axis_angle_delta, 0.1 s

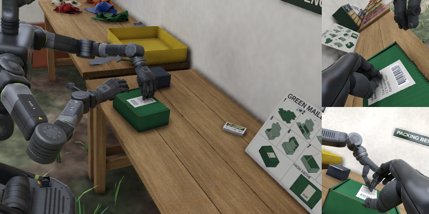R 450 -64 151, 50 61 -62, 62 24 74, 50, tips 15 14 125, 21 79 126, 4 79 125, -13 78 122, -28 80 110. L 582 -6 96, 3 -24 -97, -38 89 -24, 0, tips 15 -49 117, 24 -54 127, 3 -47 124, -13 -51 122, -27 -53 110. Base. Camera 296 -1419 851, 22 85 -49, 98 -20 9

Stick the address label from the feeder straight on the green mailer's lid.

right position: -3.5 -1.9 2.8; rotation: 0.58 0.24 0.78 5.8; gripper: 6.2; thumb: 0.0 -0.6 0.0; index: 0.0 0.6 0.0; middle: 0.0 0.7 0.0; ring: 0.0 0.7 -0.1; little: 0.0 0.7 0.0
left position: -0.7 -0.2 -0.9; rotation: -0.39 0.90 0.20 0.1; thumb: -0.5 0.5 0.2; index: 0.0 0.1 0.0; middle: 0.0 -0.3 0.2; ring: 0.0 0.0 0.0; little: 0.0 0.0 0.0
base: 0.0 0.0 0.0
